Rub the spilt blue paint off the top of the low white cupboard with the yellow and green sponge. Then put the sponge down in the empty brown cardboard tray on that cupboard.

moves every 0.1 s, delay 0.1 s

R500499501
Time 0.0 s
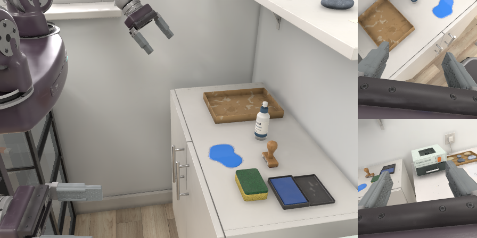C531 R467599346600507506506503400094e404534311 L485590524562573472438524426094e427488515

R500501500 L500501501
R500505500e500506500 L500506501e500506500
R500511500e500512500 L500512501e500512500
R500517501e500518500 L500518500e500518500
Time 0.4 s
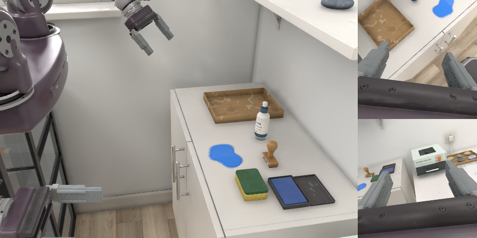C531 R467601346600507506506503400094e404537311 L485593524562573472438524426094e427490515

R500522501e500523500 L500522500e501522501
R500526501e500527500 L500526500e501525502
R500525500e500526500 L500525501e501525501
R500524500e500524500 L500524501e500524500
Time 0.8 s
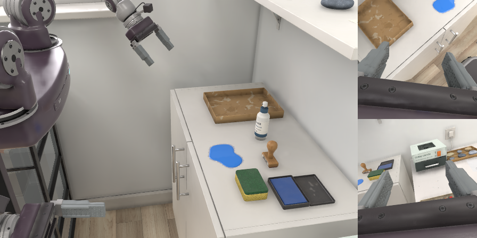C531 R467612346600506506505503400094e404547311 L485603524562573472438524426094e428500515

R500524500e500524500 L500524501e500524500
R500523501e500523500 L500523500e500523500
R500521501e500522500 L500522500e500522500
R500519500e499520500 L500520501e499521499
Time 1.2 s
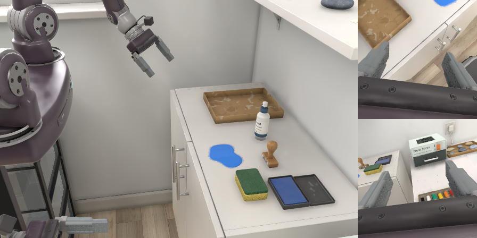C531 R467621346600506506505503400094e404557311 L485613524562573472438524426094e428510515

R500520500e499520500 L499520501e499521499
R500521500e500521500 L499520501e499521500
R500522501e500523500 L500522500e501522501
R500521501e499521500 L500522500e501521500
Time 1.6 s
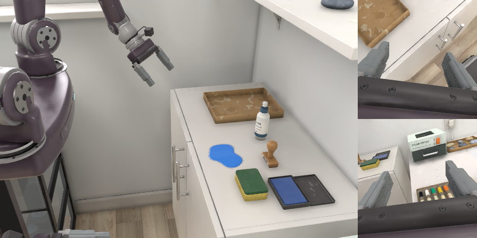C531 R467630346600506506506503400094e404566311 L485622524562573472438524426094e428519515

R500520501e499520500 L500521500e500521500
R499519500e499519500 L500519501e499520499
R499519500e500520500 L500519501e500520500
R500519500e500519500 L500519501e500519500
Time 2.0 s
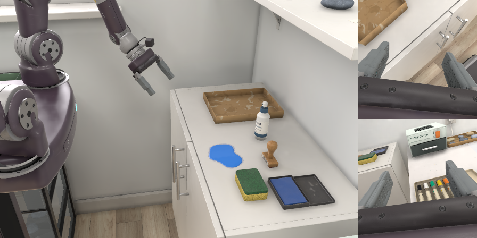C531 R467639346600507506505503400094e404575311 L485631524562573472438524426094e428528515

R500516501e501516500 L500516500e499517499
R500510501e500510500 L500510500e497513497
hold
R500500500
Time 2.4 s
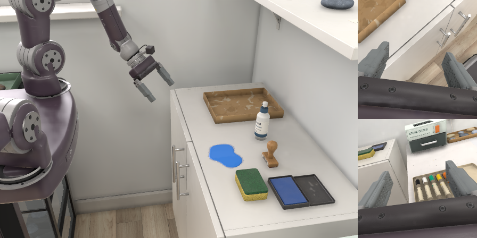C531 R467644346600507506505503400094e404579311 L485635524562573472438524426094e427533514

L500500501
hold
hold
L505499490499503503500
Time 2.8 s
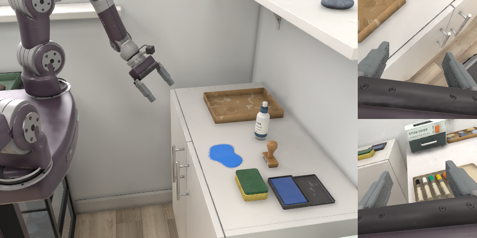C531 R467644346600507506505503400094e404579311 L485635524562573472438524426094e427533514

L512496479498506506500
L520493467498508507500
L525492459497508507500
L528492454497509507500
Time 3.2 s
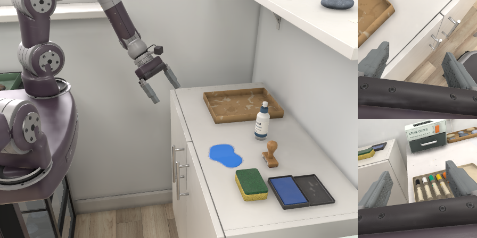C531 R467644346600507506505503400094e404579311 L493633511552578464429516432094e433530509

L529491453498508506500
L530491453498508505500
L530492453498507504500
L531494454498506503500
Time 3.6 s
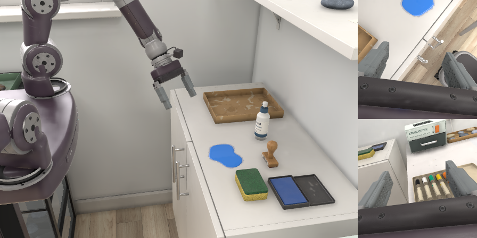C531 R467644346600507506505503400094e404579311 L505630492540581458421508440094e442528500

L531495453498506503500
L531496453498506503500
L530497453498505502500
L531498453499505501500
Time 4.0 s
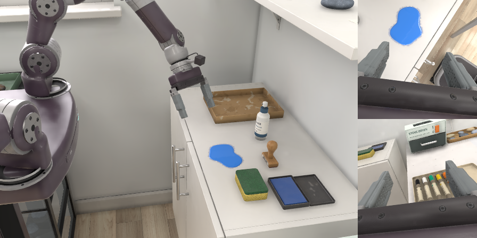C531 R467644346600507506505503400094e404579311 L516629475533582454416504446094e449530494

L531499454499504501500
L531501454499504501500
L531503454499504501500
L531504454499504500500
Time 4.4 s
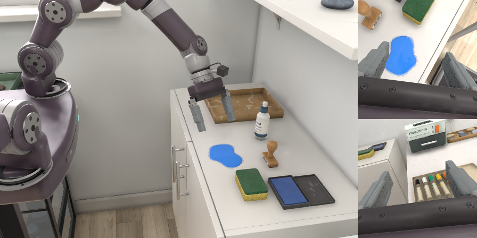C531 R467644345600507506505503400094e404579311 L531629452528583451412501452094e461537482

L530505454500504500500
L529506455500504500500
L528506458501504500500
L523505466501503500500
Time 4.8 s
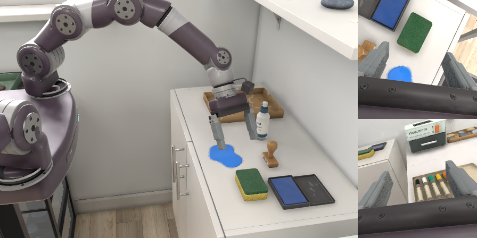C531 R468644346600507506505503400094e404579311 L541632436524584451410500457094e468546474

L517503476501502501500
L509501488
L503500497500500499500
hold
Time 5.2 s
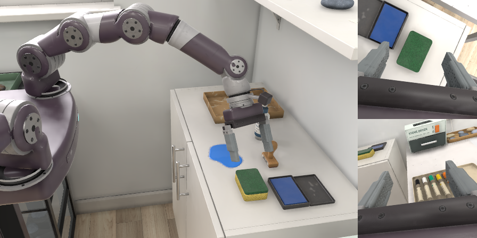C531 R468644346600507506505503400094e404579311 L548633427521585452409500459094e473556468

hold
hold
hold
hold
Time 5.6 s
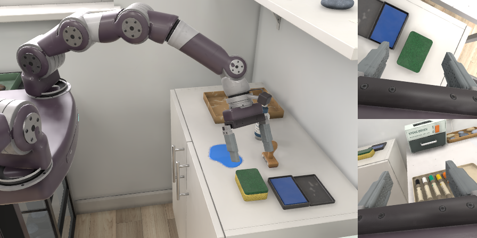C531 R468644346600507506505503400094e404579311 L548633427522585452409500459094e473556468

hold
hold
L499508500500501500492
L500519497500502500500
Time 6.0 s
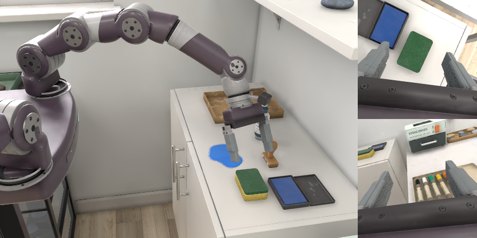C531 R468644346600507506505503400094e404579311 L548634427522585452409500459086e473557468

L502531495500503500500
L503537493500503500500
L502535493
L501528495
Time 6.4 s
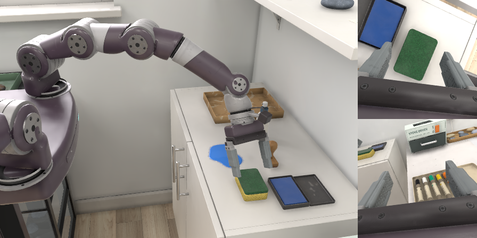C531 R468644346600507506505503400094e404579311 L549649424519585451407499463086e477570466

L500518497
L500510499
L500503500
hold
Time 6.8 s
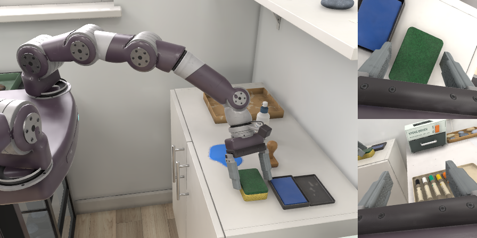C531 R468644346600507506505503400094e404579311 L549654423520585451407500463086e477575466

hold
L499499501500500500467
hold
hold
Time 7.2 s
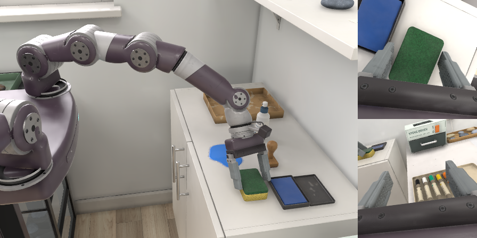C531 R468644346600507506505503400094e404579311 L549654423520585451407500463055e477575466

hold
hold
hold
L498494502500499500500
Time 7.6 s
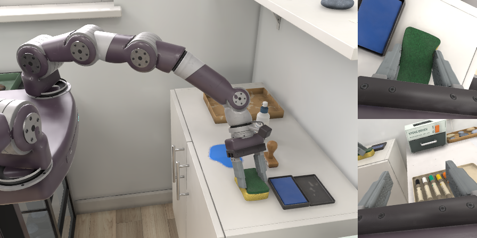C531 R468644346600507506505503400094e404579311 L549654423520585451407500463054e477575466

L497489505500497500500
L496483514500493500500
L492481524500488500500
L490483531501485500500
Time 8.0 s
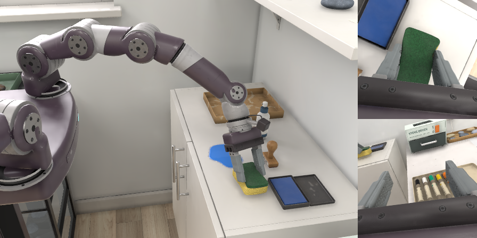C531 R468644346600507506506503400094e404579311 L548648428524585453412500453054e475564468

L489488533501483501500
L489493534501483502500
L489496534501483501500
L489501534501483501500
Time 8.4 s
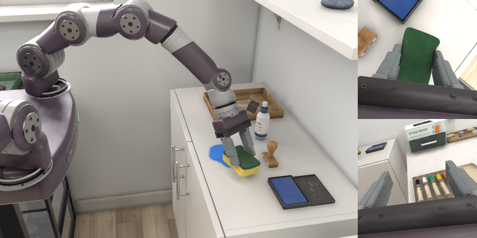C531 R468644346600507506506503400094e404579311 L544645442534586461425499434054e470552473

L489505534501482501500
L489510535501482501500
L489513533501483501500
L490517527501487501500
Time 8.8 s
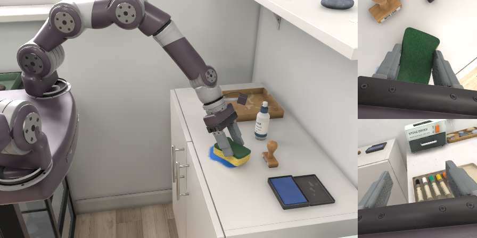C531 R468644346600507506506503400094e404579311 L540649456542586472444499417054e467549477

L493518520501490501500
L496515511
L498510505501498500500
hold
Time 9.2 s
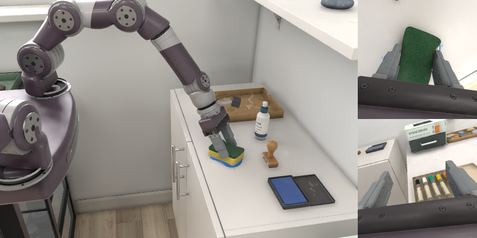C531 R467644346600507506505503400094e404579311 L538655461543587476452500412055e467552478

hold
hold
L499502501
hold
